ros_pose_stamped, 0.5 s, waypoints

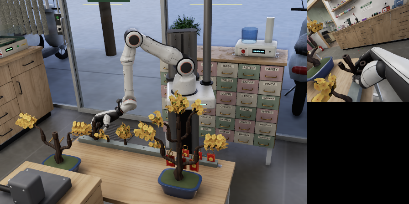R 300 -547 57, 77 -27 -58, -33 -94 0, 14, tips 22 48 176, 34 82 177, 10 85 177, -14 58 85, -30 58 77. Base. Camera 1921 -73 1033, -90 -6 -43, -4 100 -6
pose: {position: {x: 0.2997, y: -0.5471, z: 0.0568}, orientation: {x: 0.875, y: -0.148, z: 0.454, w: 0.077}}
gripper: {position: 0.0139}
thumb: {thumb_x: 0.0217, thumb_y: 0.0478, thumb_z: 0.1758}
index: {index_x: 0.0338, index_y: 0.0815, index_z: 0.1771}
middle: {middle_x: 0.0097, middle_y: 0.0846, middle_z: 0.1775}
ring: {ring_x: -0.0140, ring_y: 0.0577, ring_z: 0.0853}
little: {little_x: -0.0305, little_y: 0.0577, little_z: 0.0765}
base: {forward: 0.0000, left: 0.0000, turn_left: 0.000}

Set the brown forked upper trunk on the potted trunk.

pose: {position: {x: 0.3004, y: -0.5471, z: 0.0720}, orientation: {x: 0.875, y: -0.147, z: 0.455, w: 0.078}}
gripper: {position: 0.0000}
thumb: {thumb_x: 0.0247, thumb_y: 0.0809, thumb_z: 0.1627}
index: {index_x: 0.0308, index_y: 0.0665, index_z: 0.1711}
middle: {middle_x: 0.0076, middle_y: 0.0667, middle_z: 0.1695}
ring: {ring_x: -0.0148, ring_y: 0.0605, ring_z: 0.0796}
little: {little_x: -0.0305, little_y: 0.0590, little_z: 0.0725}
